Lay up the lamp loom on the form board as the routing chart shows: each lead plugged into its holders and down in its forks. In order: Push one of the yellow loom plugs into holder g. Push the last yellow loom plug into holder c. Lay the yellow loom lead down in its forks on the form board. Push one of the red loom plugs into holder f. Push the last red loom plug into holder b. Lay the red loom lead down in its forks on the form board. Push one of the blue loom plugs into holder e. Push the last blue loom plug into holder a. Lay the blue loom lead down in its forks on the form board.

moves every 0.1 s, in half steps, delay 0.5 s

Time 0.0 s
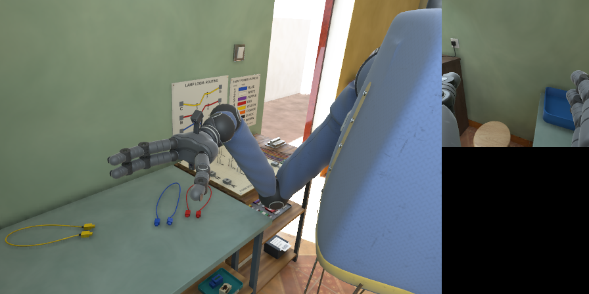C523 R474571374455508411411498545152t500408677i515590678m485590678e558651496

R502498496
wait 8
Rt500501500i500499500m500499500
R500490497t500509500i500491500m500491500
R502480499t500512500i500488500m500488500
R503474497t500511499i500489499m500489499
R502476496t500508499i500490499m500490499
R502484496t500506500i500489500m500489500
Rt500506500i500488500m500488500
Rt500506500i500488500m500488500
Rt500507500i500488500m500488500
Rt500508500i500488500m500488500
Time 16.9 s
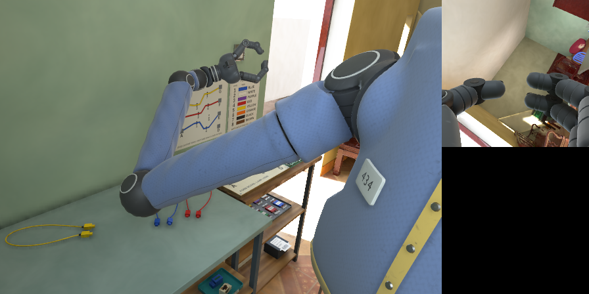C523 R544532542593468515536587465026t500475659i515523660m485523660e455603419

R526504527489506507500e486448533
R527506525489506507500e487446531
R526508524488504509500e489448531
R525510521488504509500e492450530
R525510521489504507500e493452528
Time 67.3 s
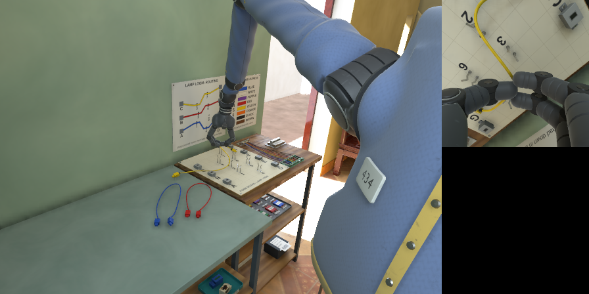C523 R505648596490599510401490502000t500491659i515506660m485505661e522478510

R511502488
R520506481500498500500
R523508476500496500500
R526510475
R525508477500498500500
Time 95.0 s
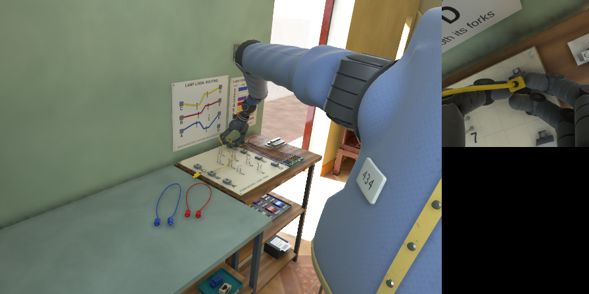C523 R520663639468592524591523534006t500484659i515518660m485506657e529530522

hold
Rm500500502
Rt500502499i500498499m500497498
Rt500503498i500498499m500496497
Rt500502499i500499499m500497498
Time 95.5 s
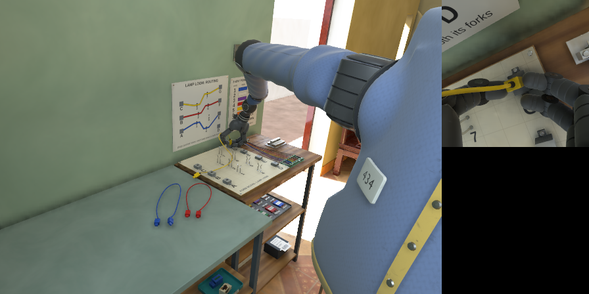C523 R520663639469592524592523533017t500480658i515517660m485522660e529530522

R503494495t500499500i500501500
R503492495501500498500t500498500i500502500m500498500
R503488495503498495500t500498500
R503482495503494490500m500498501
R500478496504494489500t500499500
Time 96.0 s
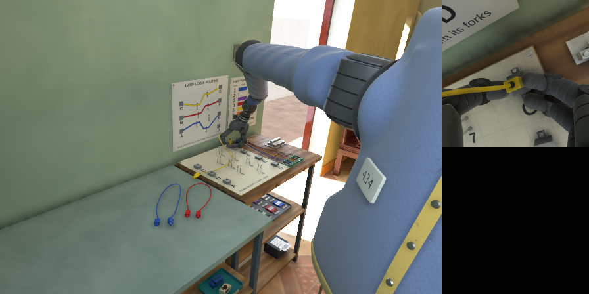C523 R520663639468592524591523533015t500482658i515517660m485521660e529530522

R502478497504494489500
R503478495504494489500
R505480496503494490500
R502484497501496494500m500501500
R502492497502498497500
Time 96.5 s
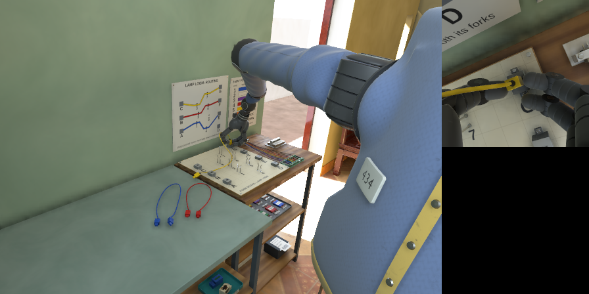C523 R521661639472593525592518536017t500480659i515519660m485519660e526529521

hold
R503496495500500500500t500501500
R503496495
hold
Ri500496500m500495499
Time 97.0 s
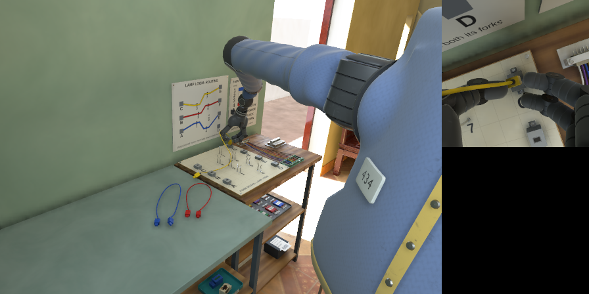C523 R521657639479594527591509541017t500479659i515519660m485519660e518527518

R498496496i500495500
R496496495m500495500
Ri500495500m500495500
Rt500499500i500495500m500495500
Ri500495500m500495500
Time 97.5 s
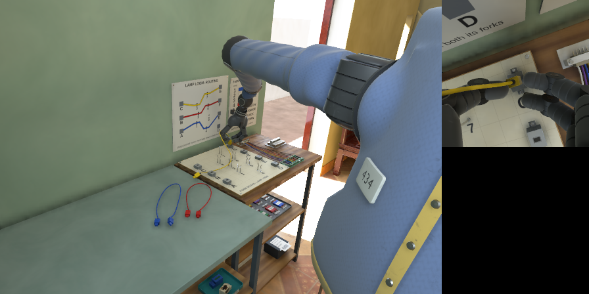C523 R521657639479594527591509541017t500480658i515519660m485519660e517527518

Ri500499500m500495500
R505496496i500501500m500495500
R507496495m500495500
R507496495m500495500
Rt500506498i500496498m500498498
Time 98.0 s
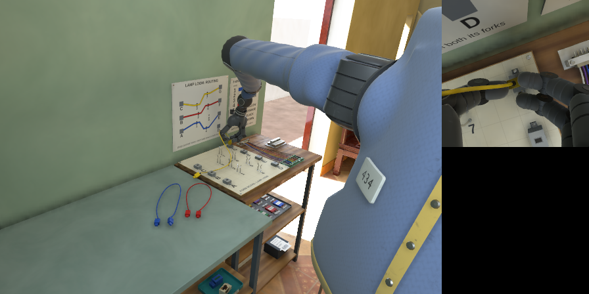C523 R520656639479594527591509541009t500479659i515511660m485510660e517527518

Rt500506500i500496500m500498500
Rt500507500i500495500
Rt500504498i500497498m500498499
R502506497t500505498i500495497m500497499
R502512497
